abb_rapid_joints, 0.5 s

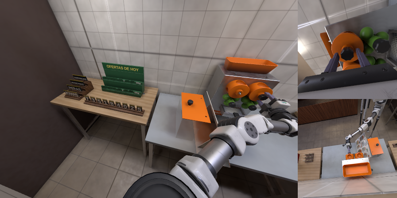R joints 35 93 120 39 -20 -70 165, 888 -558 324, 100 -2 0, 0 3 -100, 53. Torso joints 684. Base. Camera 252 21 724, 74 19 -65, 24 -97 0
MoveAbsJ [35.4,93.3,120.1,39.3,-20.1,-69.7,164.8], vmax, fine, tool0;
g_MoveTo 52.9;
Set_torso [683.7];
Set_base [0.0,0.0,0.0];

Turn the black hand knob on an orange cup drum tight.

MoveAbsJ [34.4,90.0,111.2,38.8,-12.0,-71.0,126.1], vmax, fine, tool0;
Set_base [0.0,0.1,0.0];
